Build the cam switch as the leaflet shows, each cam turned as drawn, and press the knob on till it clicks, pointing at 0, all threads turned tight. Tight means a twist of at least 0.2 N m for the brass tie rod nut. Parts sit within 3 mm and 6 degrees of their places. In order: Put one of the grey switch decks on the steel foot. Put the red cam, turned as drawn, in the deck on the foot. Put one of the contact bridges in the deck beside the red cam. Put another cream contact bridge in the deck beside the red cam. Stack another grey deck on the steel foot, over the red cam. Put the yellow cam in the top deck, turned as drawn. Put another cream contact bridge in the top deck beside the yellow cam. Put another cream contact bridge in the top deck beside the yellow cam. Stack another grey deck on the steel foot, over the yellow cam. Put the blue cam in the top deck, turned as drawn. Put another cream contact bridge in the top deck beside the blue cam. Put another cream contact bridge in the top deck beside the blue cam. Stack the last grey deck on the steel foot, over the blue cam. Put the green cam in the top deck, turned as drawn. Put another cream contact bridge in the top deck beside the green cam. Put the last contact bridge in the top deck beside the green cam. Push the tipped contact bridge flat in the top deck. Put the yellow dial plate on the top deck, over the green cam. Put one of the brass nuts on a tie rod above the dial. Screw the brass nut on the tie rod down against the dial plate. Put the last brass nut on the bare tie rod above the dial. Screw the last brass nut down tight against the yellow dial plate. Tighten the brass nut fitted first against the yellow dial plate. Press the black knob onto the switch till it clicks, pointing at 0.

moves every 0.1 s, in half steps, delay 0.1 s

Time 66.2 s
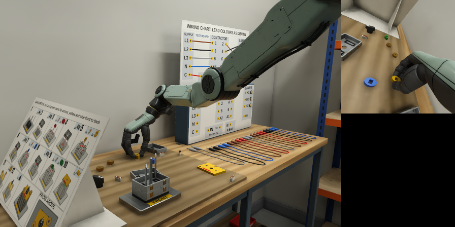C511 R472593515501600493404499471015t520540648i531574650m508574650r487548579e543518461

Rt501511497
R500500500i499495499r500500496
R500490500i499494498m500495498r500500497
R500480500r500500497
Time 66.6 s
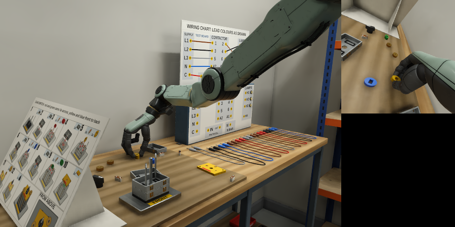C511 R472593515501600493404499471013t520542648i531574650m508573650r487549574e543518461

R500474500r500501497
R499476502
R499484502t500510497m499495498r500501497
hold
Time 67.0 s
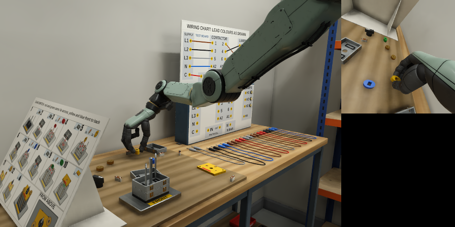C511 R472588515501600493404499471013t520541648i530573650m509572650r487549571e543519460

R500500500r500501497
hold
R499498497500498500500
R497486487500494500500r500501499
R496474473500490500500
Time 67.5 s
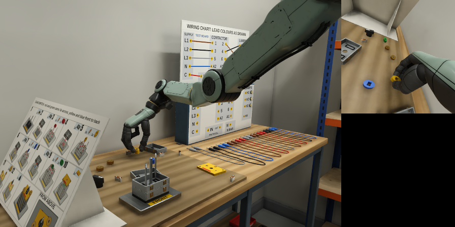C511 R472587515501600493405499470013t520541648i530573650m508572650r487551568e543520460

R495458457500484500500
R493446443500480500500
R492436433500476500500
R490434427498474499500
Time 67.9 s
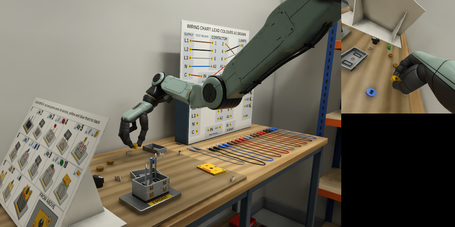C511 R471577504502600494409499458013t520541648i530573650m508572650r487551567e543526453

R490436432496476498500
R491442439496478498500
R492456453498482499500
R495470466498488499500
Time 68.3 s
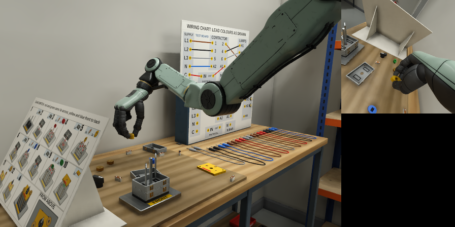C511 R469564490503600495418500443013t520541648i530573650m508572650r487551567e540528449

R499486484498494499500
R500496496
hold
hold
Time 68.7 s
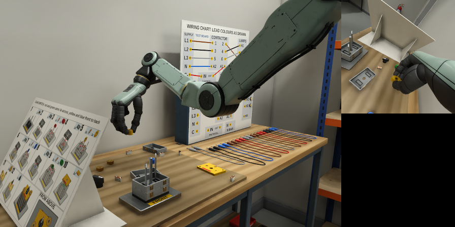C511 R468561487504600495420500439013t520541648i530573650m508572650r487551567e539528448

B497500500
B489500500
B478500500
B467500500
